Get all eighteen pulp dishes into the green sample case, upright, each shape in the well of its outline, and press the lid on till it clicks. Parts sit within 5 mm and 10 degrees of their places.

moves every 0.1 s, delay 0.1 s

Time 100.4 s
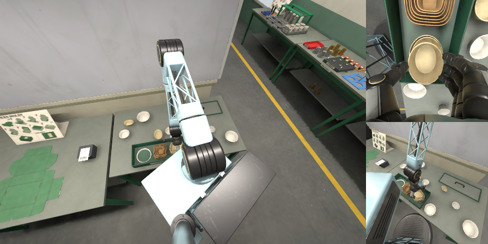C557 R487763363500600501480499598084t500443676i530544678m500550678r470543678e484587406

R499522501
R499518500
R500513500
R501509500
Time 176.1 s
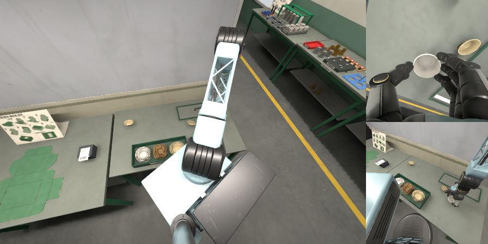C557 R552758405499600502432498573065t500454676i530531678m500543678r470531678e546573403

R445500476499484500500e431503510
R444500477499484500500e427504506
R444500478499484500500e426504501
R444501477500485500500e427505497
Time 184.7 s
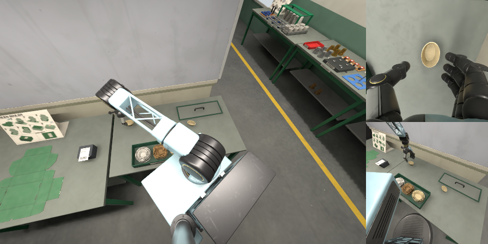C557 R364765429501600501485499599084t500445676i530552678m500552678r470552678e417615364

hold
hold
hold
R500501500
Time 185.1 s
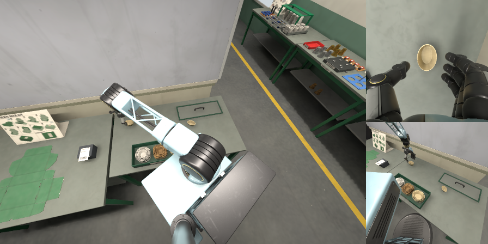C557 R362768431500600501488499599084t500445676i530552678m500552678r470552678e417621365

hold
hold
hold
R501511501501500500500t500504500i500497500m500496500r500497500
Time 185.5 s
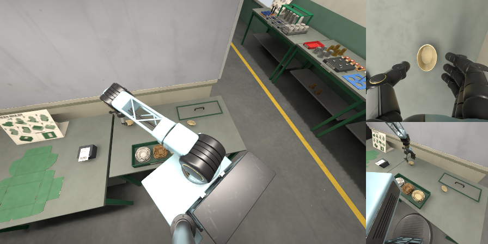C557 R362769431500600501488499599084t500445676i530552678m500552678r470552678e418621365

R501522502t500505500i500495500m500495500r500495500
R501529501t500505500m500495500
R500524502t500505500i500495500m500495500r500495500
R501519501t500505500i500495500m500495500r500495500
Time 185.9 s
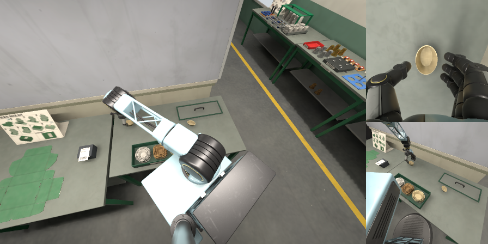C557 R363776432500600502488498599076t500449676i530548678m500548678r470548678e418628366

R500513500t500505500i500495500m500495500r500495500
R500507500t500505500i500495500m500495500r500495500
Rt500505500i500495500m500495500r500495500
Rt500505500i500495500m500495500r500495500
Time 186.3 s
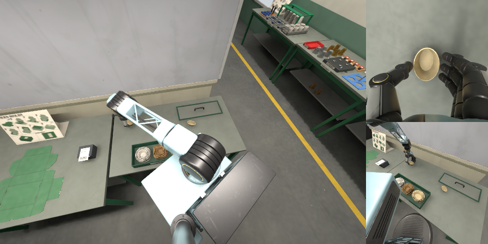C557 R363782432500600502488498599066t500454676i530543678m500543678r470543678e419634366

Rt500501500i500495500m500499500r500495500
Rt500499500i500494500r500495500
Ri500494500r500494500
Ri500494500r500494500
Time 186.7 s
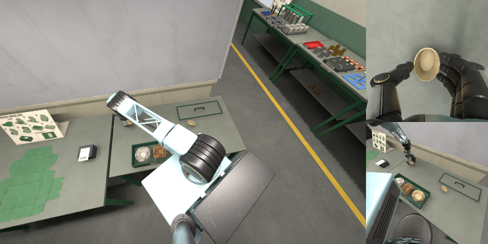C557 R363782432500600502488498599063t500455676i530538679m500542678r470538678e419634366

Ri500494500r500494500
Ri500499500r500494500
Rr500494500
Rt500504499i500498499m500498499r500499499
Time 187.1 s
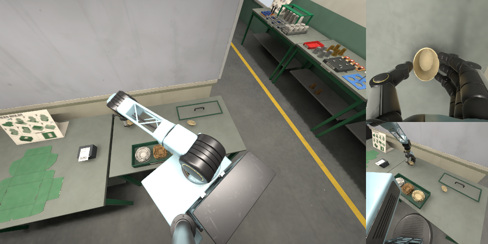C557 R363782432500600502488498599065t500454676i530533679m500541678r470532679e419634366

Rt500507499i500495499m500497500r500499499
Rt500508499
Rm500497500r500497499
hold
